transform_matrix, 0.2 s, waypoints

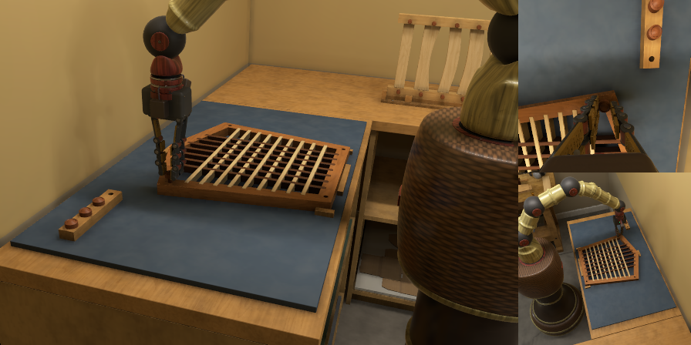R 685 183 74, 0 -1 -100, 100 7 0, 21. Base. Camera 181 1062 537, 29 -86 -42, -94 -34 4
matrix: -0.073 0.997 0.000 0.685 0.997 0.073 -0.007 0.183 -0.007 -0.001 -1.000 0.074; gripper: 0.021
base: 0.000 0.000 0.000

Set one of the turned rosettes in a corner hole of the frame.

matrix: -0.073 0.997 0.001 0.685 0.997 0.073 -0.007 0.182 -0.007 0.001 -1.000 0.068; gripper: 0.000
